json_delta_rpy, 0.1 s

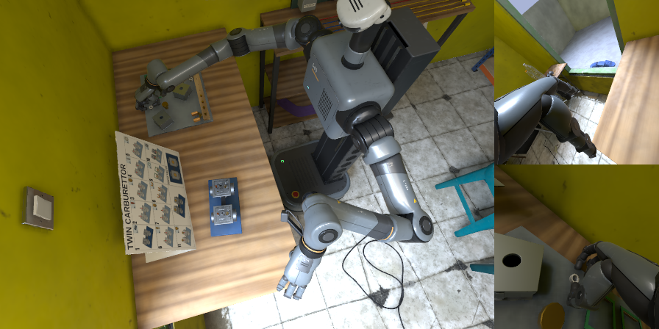R 773 -347 13, 0 0 -100, 100 -4 0, 14, tips 18 25 107, 26 67 109, 6 44 75, -13 41 66. L 424 509 238, 1 0 -100, -64 -77 0, 96, tips 17 13 122, 29 -106 123, 6 -107 125, -18 -107 121. Base. Camera 523 502 1064, -8 -38 -92, -96 29 -3

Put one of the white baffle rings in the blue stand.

{"right": {"position": {"x": 0.2, "y": 0.3, "z": -0.6}}}
